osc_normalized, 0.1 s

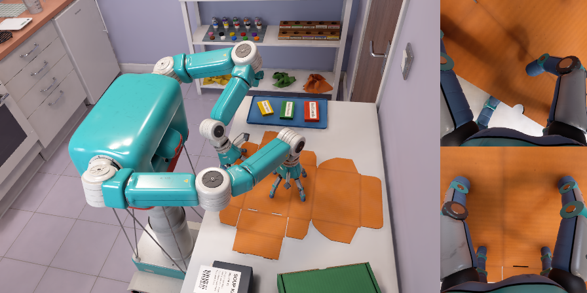R 541 0 12, 0 0 -100, -73 68 0, 126, tips 0 -73 123, 74 0 122, 0 74 123, -73 0 123. L 363 34 12, 39 -2 -92, 92 -3 39, 44, tips 0 29 111, 97 0 108, 0 -29 111, -96 0 109. Base. Camera 592 -751 973, -25 66 -71, 96 24 -11

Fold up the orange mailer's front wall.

[0.000, 0.000, 0.000, 0.000, 0.000, 0.000, -0.89, 0.000, 0.000, 0.000, 0.000, 0.000, 0.000, 0.000, 0.000, 0.000, 0.000, 0.000, 0.000, 0.033, 0.001, 0.035, 0.003, -0.009, -0.001, 0.31, 0.000, 0.000, 0.000, 0.000, 0.000, 0.000, 0.000, 0.000, 0.000, 0.000, 0.000, 0.000, 0.000, 0.000, 0.000]
